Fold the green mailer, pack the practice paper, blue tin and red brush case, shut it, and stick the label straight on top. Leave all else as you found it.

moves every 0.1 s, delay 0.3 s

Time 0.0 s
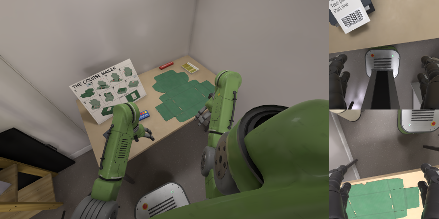C554 R562648345500600500409500458126t518426647i518574647m482574647r482426647e545611275 L468658312500600500591500542126t518574647i518426647m482426647r482574647e456614239

R500499499 L500499499
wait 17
R497499502501499500500 L497500500500498500500t500499500i500501500m500501500r500499500
R488500519505491502500t500506500i500494500m500494500r500506500 L484498505500486500500t500495500i500505500m500505500r500495500
R477501536509483504500t500512500i500489500m500489500r500511500 L470496511500472500500t500492500i500508500m500508500r500492500
R466501541510478505500i500489500m500489500r500511500 L463494515500465500500t500493501i500504501m500504501r500496501
R457501535509476504500t500509499i500489499m500489499r500511499 L461495515500464500500t500494502i500510503m500510503r500490503
R449500520507476501500t500506500i500489500m500489500r500511500 L462494514500465500500t500501500i500501500m500501500r500499500
R444499504505477499500t500505500i500489500m500489500r500511500e487502499 L462494513500465501500t500497499i500507499m500507499r500493499
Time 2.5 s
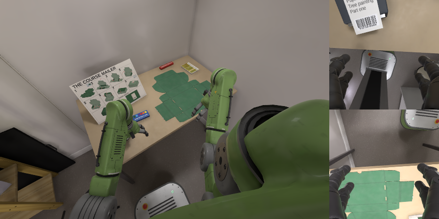C554 R556649356496600507417500444115t518435647i518565647m482565647r482435647e546614280 L459657316500600500576500565120t518568647i518432647m482432647r482568647e454614241

R443499491503477498500t500506500i500488500m500488500r500512500 L462494513501465501500t500492499i500506498m500506498r500494498
R444500482502478497500t500507500i500489498m500489498r500511498e493501495 L462494513501464501500t500490499i500508499m500508499r500492499e488493517
R447501474502479497500t500508500i500489494m500489494r500511494 L463494514500464501500t500491499i500510499m500510499r500490499e487491518
R452501468502480498500t500508500i500495497m500495497r500505497e494502478 L463493515500465501500t500493500i500511500m500511500r500489500
R458502461501480498500t500508498i500496495m500496495r500504495e498500474 L463494515501465501500t500494500i500512500m500512500r500488500
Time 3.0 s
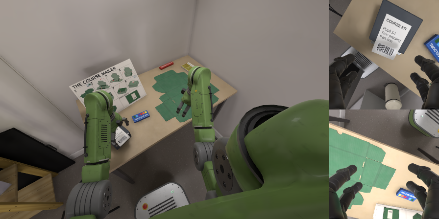C554 R528650361492599512448506415088t518445647i518549647m482549647r482451647e541617283 L439655323501600500521500598103t518560647i518441647m482441647r482559647e450614249

R462501456500480498500t500509494e502498473 L465494513501467501500t500494500i500511496m500511496r500489496
R463501453499478498500t500500501i500495498m500495498r500505498 L478496507501479500500t500493500i500505499m500505499r500495499
R462500455498476497500t500509501i500485496m500485496r500515496 L492497502t500493499i500504497m500504497r500496497
R459501458496474496500t500503497i500499500m500499500r500501500e497497495 Lt500496498i500504499m500504499r500496499
R457502461495472495500t500509496i500494499m500494499r500506499e492498504 L501499499500500501500t500495500i500516496m500516496r500484496
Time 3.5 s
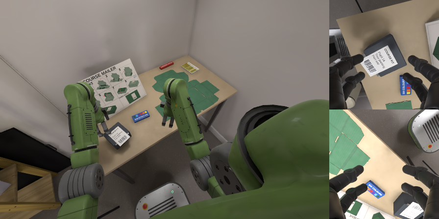C554 R506650342493599512483510402065t518458643i518539640m482539640r482461640e539618271 L421651331500600499460501592076t518549647i518457645m482457645r482543645e442611259

R455502464494471495500t500511496i500491498m500491498r500509498e487495508 Lt500498498i500500499m500500499r500500499
R456502467494472495500t500498498i500506501m500506501r500494501 Lt500493499i500505499m500505499r500495499
R472501478496483498500i500509501m500509501 Lt500487498i500510498m500510498r500490498
R490499490498493500500 Lt500500498i500494500m500494500r500505500
Rr500495500
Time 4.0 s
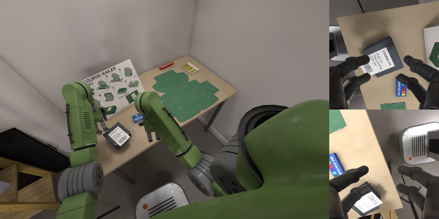C554 R483652321499600503532503405043t518468641i518528638m482528638r482472638e537617268 L420652331500600499458500591060t518541645i518466642m482466642r482534642e441612261

Lt500508499
R501500500
hold
R500502500e499501501 L500502499r500501500e499504501
R500508499e500507500 L500508499e499510501
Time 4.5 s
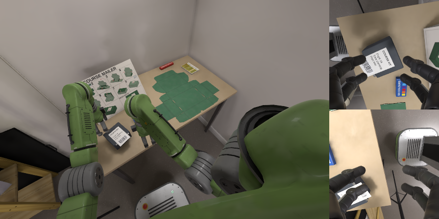C554 R479652317500600500542500409062t518461640i518539640m482539640r482461640e534615269 L420652331500600500458500591065t518540643i518460642m482460642r482539642e441612261

R501516499e500515500 L500516499e500515500
R501521499e500521500 L501522499e500519499
R500521499e499522501 L501522499e500521500
R500521499e499522501 L500521499e500522500
R501521499e499522501 L500520499e500522500
